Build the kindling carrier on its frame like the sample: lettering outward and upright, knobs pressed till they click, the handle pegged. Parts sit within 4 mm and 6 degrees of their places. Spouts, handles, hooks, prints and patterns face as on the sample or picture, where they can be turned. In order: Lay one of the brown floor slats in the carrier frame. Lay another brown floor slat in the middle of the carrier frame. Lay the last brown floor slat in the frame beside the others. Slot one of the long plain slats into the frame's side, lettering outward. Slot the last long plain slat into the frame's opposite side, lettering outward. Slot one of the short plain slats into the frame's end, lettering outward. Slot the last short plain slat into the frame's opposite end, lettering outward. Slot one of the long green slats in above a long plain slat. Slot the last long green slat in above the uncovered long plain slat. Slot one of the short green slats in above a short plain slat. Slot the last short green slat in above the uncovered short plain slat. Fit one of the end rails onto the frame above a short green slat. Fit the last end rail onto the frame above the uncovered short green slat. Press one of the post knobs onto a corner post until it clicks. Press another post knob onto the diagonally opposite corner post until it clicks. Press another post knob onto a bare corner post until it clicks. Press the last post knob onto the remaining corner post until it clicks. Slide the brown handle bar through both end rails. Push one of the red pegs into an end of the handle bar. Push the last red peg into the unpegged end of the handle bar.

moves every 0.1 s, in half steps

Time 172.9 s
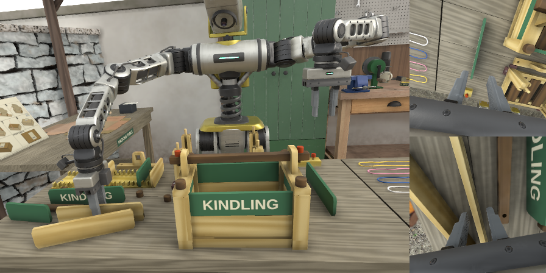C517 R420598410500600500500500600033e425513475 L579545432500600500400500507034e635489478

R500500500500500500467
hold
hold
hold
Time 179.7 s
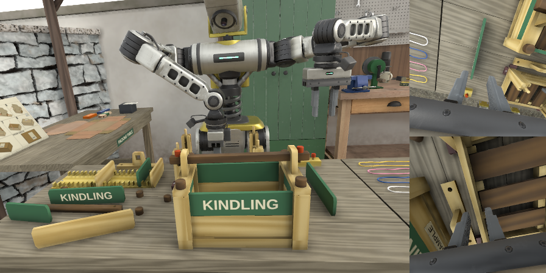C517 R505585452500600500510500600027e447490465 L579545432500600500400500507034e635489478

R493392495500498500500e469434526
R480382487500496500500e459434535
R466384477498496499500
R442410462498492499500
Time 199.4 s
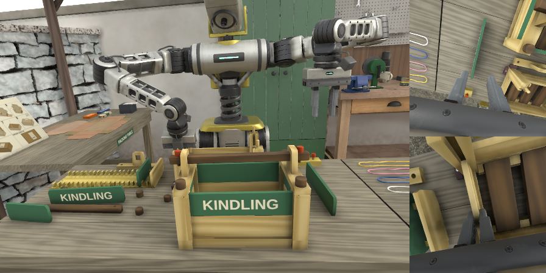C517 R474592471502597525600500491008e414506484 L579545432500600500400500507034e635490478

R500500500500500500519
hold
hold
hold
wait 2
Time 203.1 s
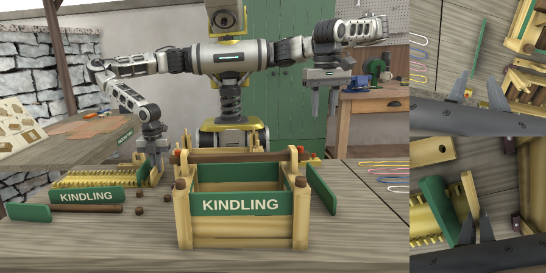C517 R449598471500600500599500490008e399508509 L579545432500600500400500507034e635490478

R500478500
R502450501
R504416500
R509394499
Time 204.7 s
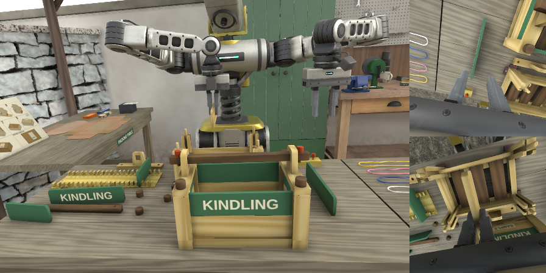C517 R507547470499600500599501490008e437481471 L579545432500600500400500507034e635489478

R626500495
R622508495
R604522496
R580536495
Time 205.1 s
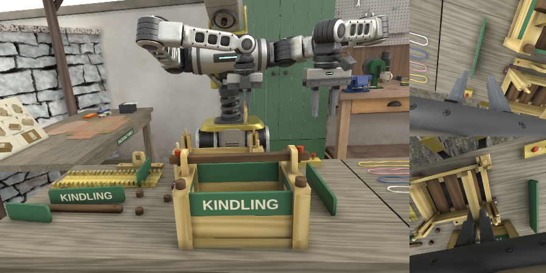C517 R533549469499600500599501490008e462481464 L580545432500600500400500507034e635489478

R545540495
R517534496
R503520497
R501508498500498500500
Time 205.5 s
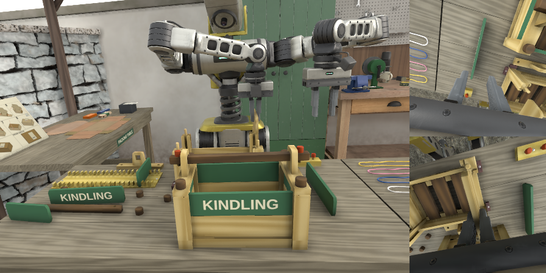C517 R539556469500600500599500490008e469485463 L579545432500600500400500507034e635489478

hold
hold
R498518499
R498536499503500499500
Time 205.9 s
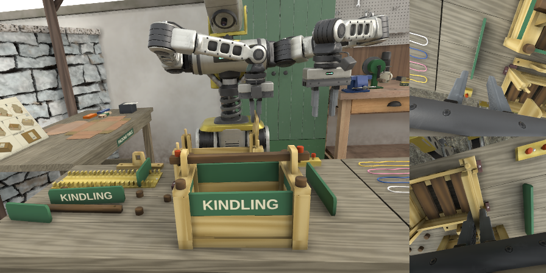C517 R539557469500600500600500491008e469486463 L579545432500600500400500507034e635489478

R500544500
R498540499
R500534500
R500532500
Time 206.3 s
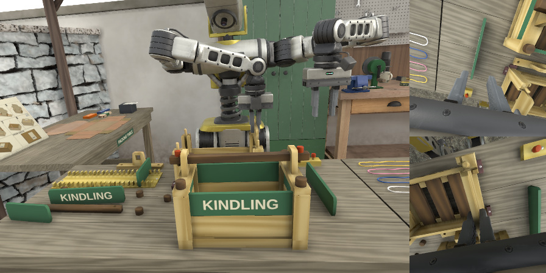C517 R539566469500600501600500491008e470491462 L579545432500600500400500507034e635490478

R500544500
R500562500
R500574500
R500578500
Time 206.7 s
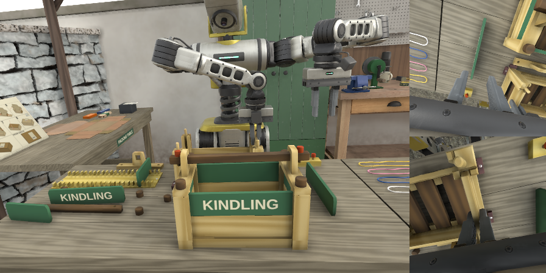C517 R539579469500600502600500491008e472498461 L579545432500600500400500507034e635490478

R500572500
R500560500e511526500
R500542500e511518500 Le502504501
R500524500
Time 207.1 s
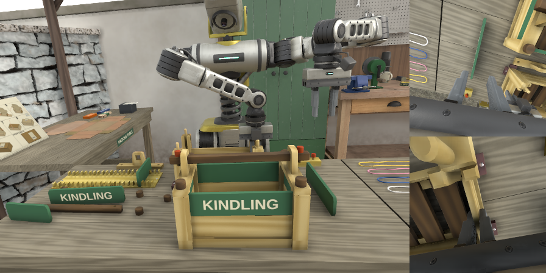C517 R539592469500600501600500491008e474505461 L579545432500600500400500507034e635490478

R500512500
hold
hold
R500500500502500501519
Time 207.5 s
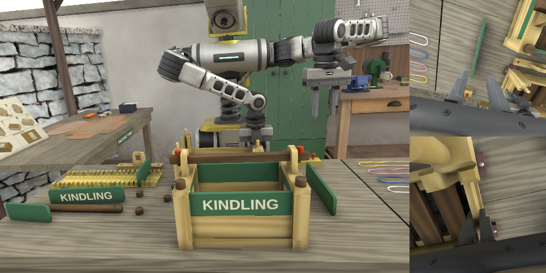C517 R539593469500600501600500491008e475506461 L579545432500600500400500507034e635490478

hold
R500500500
hold
hold
hold
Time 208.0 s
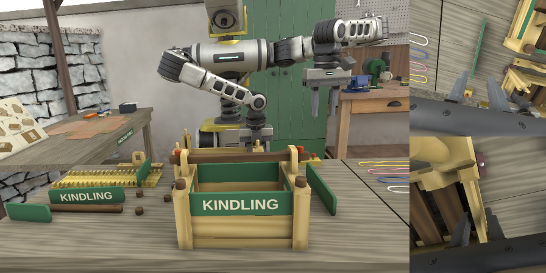C517 R539593469500600502600500491027e475506461 L579545432500600500400500507034e635490478

R500480500
R500460500
R494452499
R481458503500496500500
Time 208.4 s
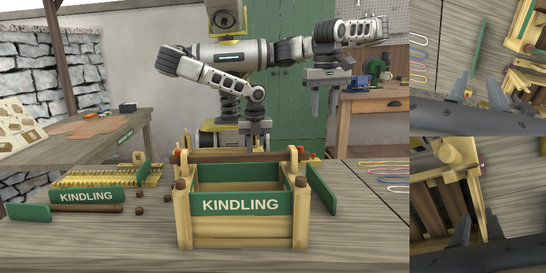C517 R538585469500600502600500491027e473502461 L579545432500600500400500507034e635490478

R454466506500484500500
R422474510500474500506
R397482512500468500500
R385488514500464500500
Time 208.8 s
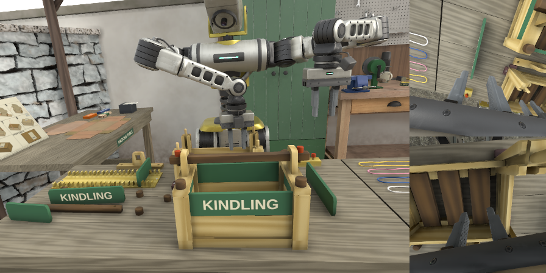C517 R520580471500600501599500511033e458496462 L579545432500600500400500507034e635490478

R380492516500464500500e389474531
R380496516500462500500e389472542
R379496514500462500500e388476554
R378496511500462500500e386482569
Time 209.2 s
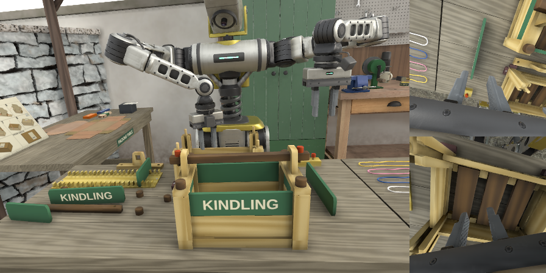C517 R494579474501600501592499538033e433490471 L579545432500600500400500507034e635490478

R378496505500462500500e383496585
R380496496500460500500e379524605
R379498488499460502500e389542618
R378498480499460502500e411542623
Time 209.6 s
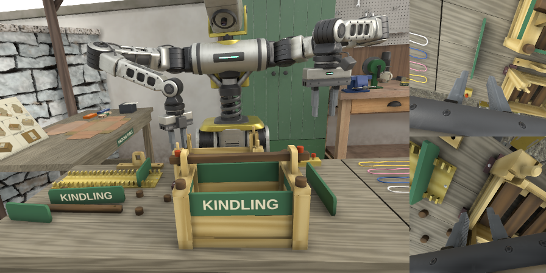C517 R468578473501600501578499563033e408494493 L579545432500600500400500507034e635490478

R378496470499460502500
R381496462499460502500e458520593
R384496455499460502500e475516570
R389498450500460500500e487512546
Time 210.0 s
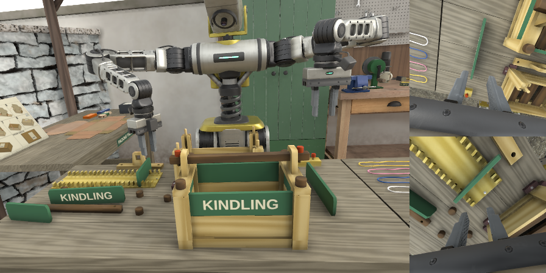C517 R443577464500600500556499583033e397499514 L579545432500600500400500507034e635490478

R392496443500460500500
R394496437499460502500
R396498434499460502500
R398500433499460502500
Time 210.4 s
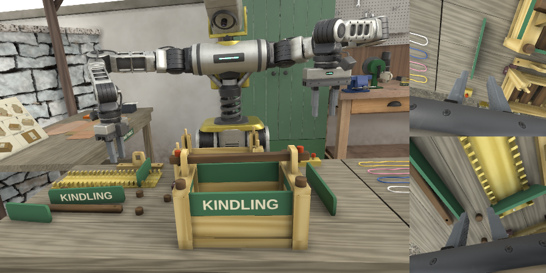C517 R420577451500600501530499595033e396500516 L579545432500600500400500507034e635490478

R402508434499462502500
R405516438497464501500
R422530449498470499500
R442540462499478502500
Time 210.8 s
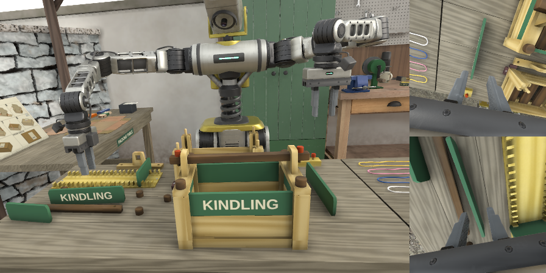C517 R401581439501600500507500600033e399501508 L579545432500600500400500507034e635490478

R468540478499486502500
R487532490e508508482
R496518498e502500490
hold
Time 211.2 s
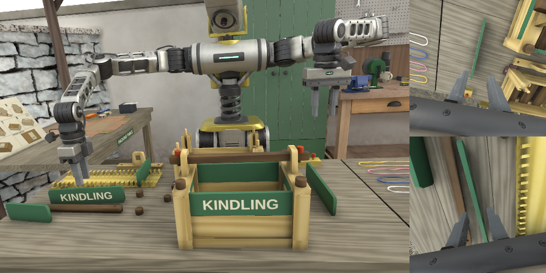C517 R398587437500600500503500600033e401503503 L579545432500600500400500507034e635490478

hold
hold
R500514500
R501528498
R501540498
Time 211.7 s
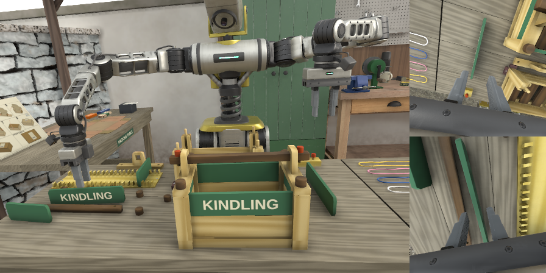C517 R398590437500600500503500600033e401504502 L579545432500600500400500507034e635490478

R500542500
R500534500
R500524500
R500514500
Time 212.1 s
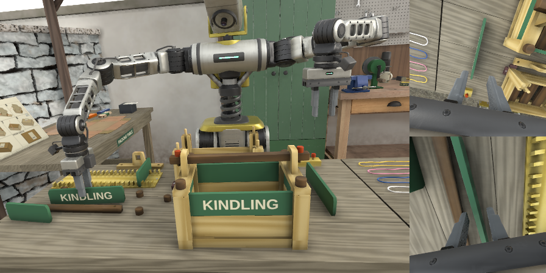C517 R398597437500600500503500600033e403507500 L579545432500600500400500507034e635490478

R500506500
R500502500
R500502500500498500467
hold
